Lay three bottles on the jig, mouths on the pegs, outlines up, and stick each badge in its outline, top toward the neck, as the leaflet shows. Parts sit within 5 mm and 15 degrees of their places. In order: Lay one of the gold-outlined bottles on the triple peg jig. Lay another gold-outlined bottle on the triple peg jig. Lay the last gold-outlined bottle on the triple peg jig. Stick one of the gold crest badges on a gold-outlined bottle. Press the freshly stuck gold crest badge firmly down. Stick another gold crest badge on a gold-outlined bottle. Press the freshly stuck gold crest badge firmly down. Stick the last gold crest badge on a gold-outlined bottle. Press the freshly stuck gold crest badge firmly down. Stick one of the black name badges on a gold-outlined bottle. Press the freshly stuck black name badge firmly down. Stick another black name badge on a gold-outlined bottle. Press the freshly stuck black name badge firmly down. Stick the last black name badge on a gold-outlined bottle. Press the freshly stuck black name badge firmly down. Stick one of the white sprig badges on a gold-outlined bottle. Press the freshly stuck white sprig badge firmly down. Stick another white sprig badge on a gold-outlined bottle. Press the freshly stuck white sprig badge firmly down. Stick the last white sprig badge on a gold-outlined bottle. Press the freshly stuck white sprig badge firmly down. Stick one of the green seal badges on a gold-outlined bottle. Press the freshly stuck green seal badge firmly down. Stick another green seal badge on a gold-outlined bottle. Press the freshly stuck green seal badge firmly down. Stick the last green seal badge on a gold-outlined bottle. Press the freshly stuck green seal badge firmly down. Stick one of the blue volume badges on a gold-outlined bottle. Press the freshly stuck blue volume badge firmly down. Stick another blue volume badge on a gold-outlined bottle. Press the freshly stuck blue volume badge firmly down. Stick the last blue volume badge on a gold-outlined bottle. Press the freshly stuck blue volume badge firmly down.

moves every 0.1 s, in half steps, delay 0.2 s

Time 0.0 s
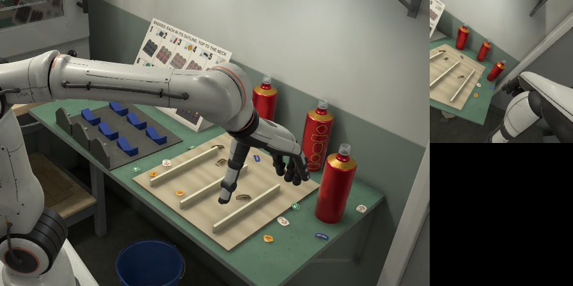C533 R534664461500600500581500559136t521485675i530648677m506649678r482650673l460647646e408611448

hold
R507498510t500506501i500494501m500494500r500494500l500496502
R516498525t500511501i500489501m500488500r500488500l500492504
R534498553496500497500t500508501i500488501m500488500r500488500
R554498581490502494500t500506500i500496500m500495500r500495500
R565498600487504491500t500502500r500497500l501497502
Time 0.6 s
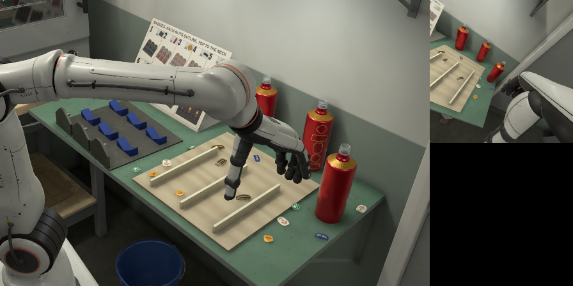C533 R537663465500600499581500559125t521493677i530639678m506640678r482641673l460641649e409610448

R568498612483504488500t500508501i500498500m500499500
R569498613482504484500t500502500i500498500m500497500l500502499
R568500612479504483500t500505501m500498500l500499500
R569502613478504482500t500510501i500496501m500497500
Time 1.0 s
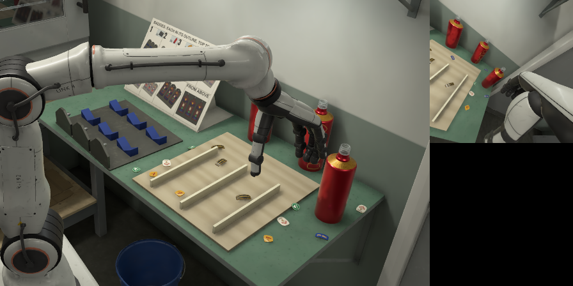C533 R551663486505599487583503556116t521499677i530635678m506637678r482636673l461637651e421610448

R568504612475504479500t500498500i500500499m500499500l500497502
R568506612475504479500i500501499l501497502
R569508613473506480500t500493499m500501500l501498501
R565512604475506479500i500501500l500501500
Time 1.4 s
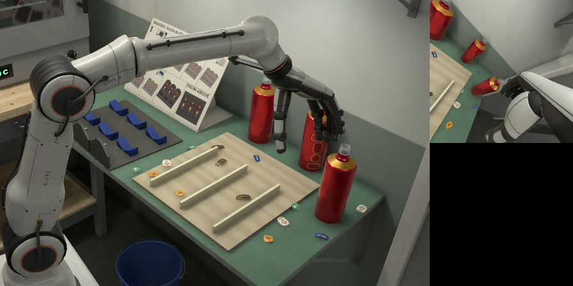C533 R567664509516594468585504552110t521503678i530633678m506634678r482636673l460637651e438613457

R558514594478504482500
R552514582482502484500
R548520573483500488500
R544526565486500489500
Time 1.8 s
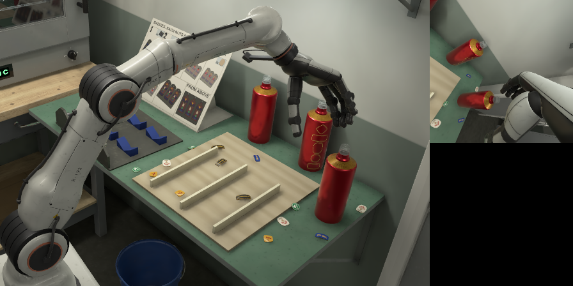C533 R581666531524584451588502547115t521498677i530635678m506635678r482636673l461636651e456624477

R535540550488502488500
R523566529487502491500
R514582507487502491500
R511584486489502492500
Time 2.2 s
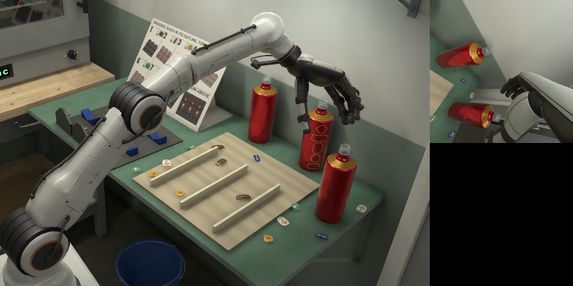C533 R590674543529577442589501546115t521498677i530635678m506635678r482636673l461637651e468641492

R509566478493500494500
R508542479
R504520485
hold
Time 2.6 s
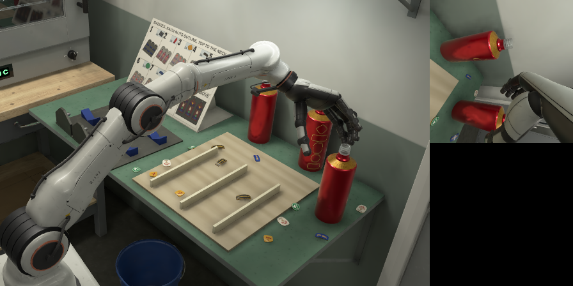C533 R592690541531570436590500544115t521498677i530635678m506635678r482636673l461637651e468642494

hold
R499498498
hold
hold
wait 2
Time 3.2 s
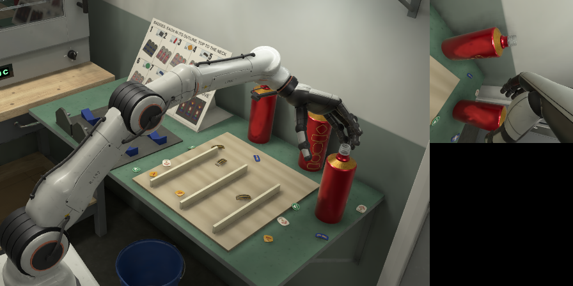C533 R593692540531571437589500545115t521498677i530635678m506635678r482636673l461637651e468641493

hold
R498496496
hold
R498496496
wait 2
R504508489
R509520478
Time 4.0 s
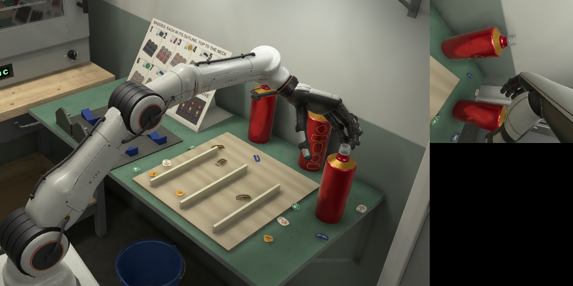C533 R593691539531571437589500545115t521498677i530635678m506635678r482636673l461637651e467641492

R517534466
R520542458t500502500i500496500m500497500r500497500l500501500
R519546456t500507500i500494500m500495500r500495500l500496502
R516540459t500504500i500494500m500495500r500495500l500492503
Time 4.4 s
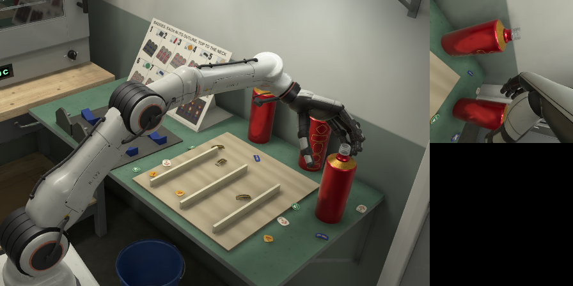C533 R595696536531571437590500545115t521498677i530635678m506635678r482636673l461637651e468640491

R511528473t500503500i500495500m500495500r500495500l500495502
R507516481t500503500m500495500r500495500l500497501
R502506490
R500500496t500499500i500499500m500499500
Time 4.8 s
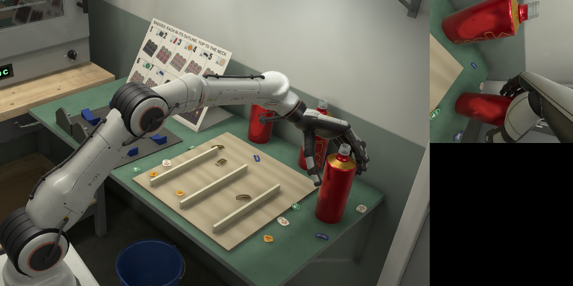C533 R599705527531571437590500545104t522503677i530628678m506629678r482630673l461628655e469639488

Rt500503500i500497500m500499500
Rt500501500m500498500r500498500l499501500
Rt500503500i500494500m500495500r500495500l499498500
Rt500503500i500494500m500495500r500495500
Ri500494500m500495500r500495500l500496500
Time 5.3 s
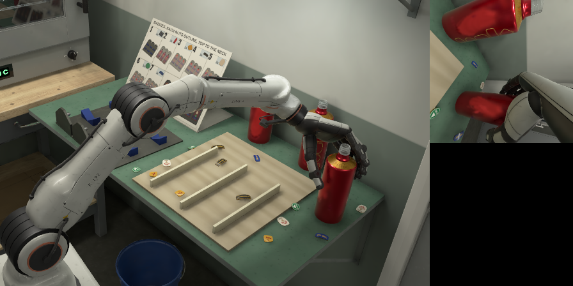C533 R600706526531571437589500545097t522507677i530624678m506625678r482626673l461626655e470639487

Rt500503500i500494500m500495500r500495500l500496500
Rt500503500i500499500m500495500r500495500l500496500
Rt500504500m500495500r500495500l500497500
Rt500504500i500501500m500495500r500495500l500497500
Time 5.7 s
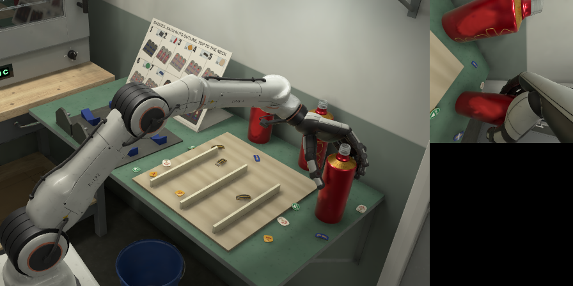C533 R600706527531571437589500545088t522510677i530618678m506619678r482620673l461621655e470639487

Rt500504500m500495500r500495500l500497500
Rt500504500m500501500r500495500l500497500
Rt500504500m500501500r500495500l500497500
Rt500504499r500495500l500497500
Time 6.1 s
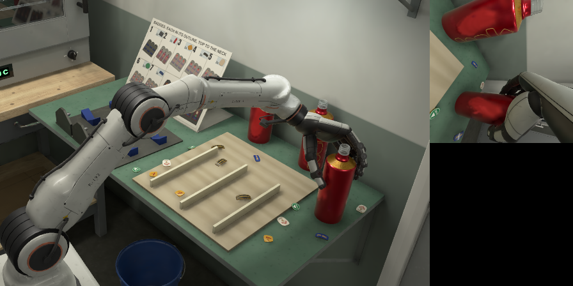C533 R600706526531571437589500545081t522514677i530619678m506614678r482613673l461617656e470639487

Rt500510499i500494500m500496499r500501500l500499500
Rt501521498i500488500m500492499
Rt501530496i500484499m500490498r500502500
Rr500498500
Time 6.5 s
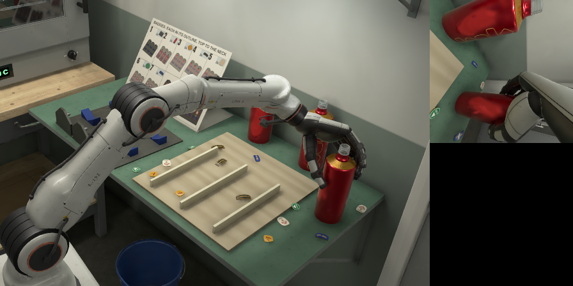C533 R600706526531571437589500545078t522517676i530618678m506615678r482609673l461613655e470639487

Rt502531495i499482498m500488498r500496499l500497500
hold
Rr500496500
R497496499r500497500
R497488499501496497500
R497478499501490497500
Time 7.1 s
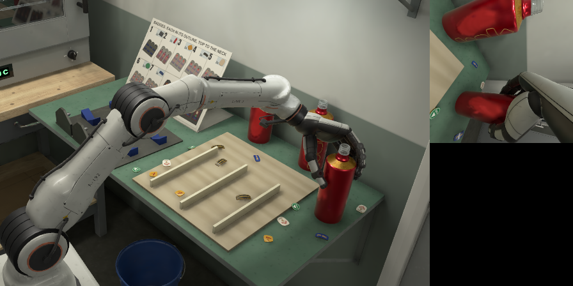C533 R600706526531571437589500545075t522519677i529616678m505614678r482608672l461611655e470639487

R493468499500474500500
R488468499500458500500t499531495r500499500
R483472501502448499500
R480484505503446501500
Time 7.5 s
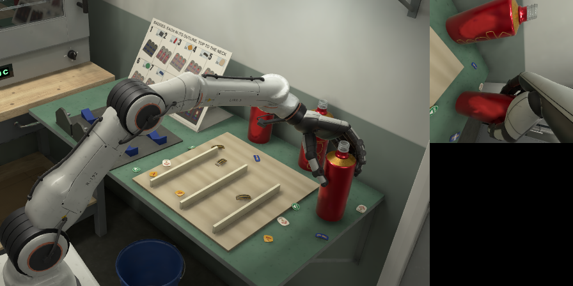C533 R599703527538570440585500553075t523519677i529616678m505613678r482607672l461611656e467634484

R483494506503452501500
R486502504503460501500
R490506502503466501500
R495506498503476501500
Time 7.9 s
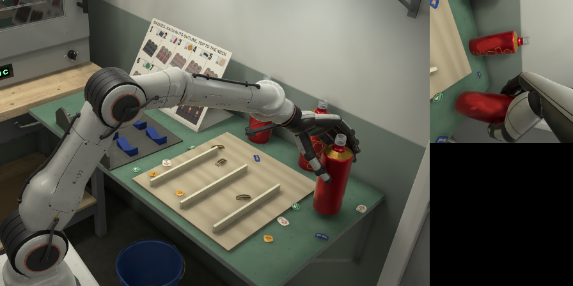C533 R597700529558570458558500581075t523519677i529616678m505613678r482607673l461611656e459624473

R497506499500486500500t498531495
R497506499500492500500
R498510501
R497510499
